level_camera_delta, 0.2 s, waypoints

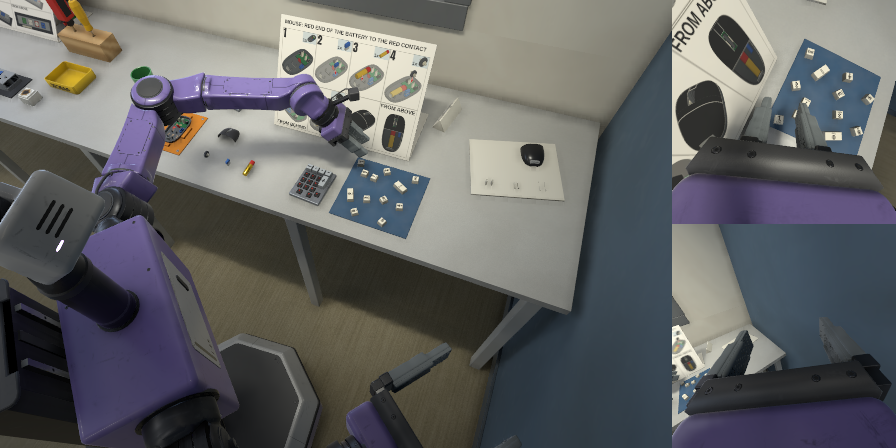R 109 473 72, 87 7 49, 50 -6 -87, 94. L 14 832 746, 64 77 -9, -14 0 -99, 35. Camera 915, -5 85 52, 100 6 0

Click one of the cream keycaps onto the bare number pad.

R500500500500500500500 L500529500500500500489
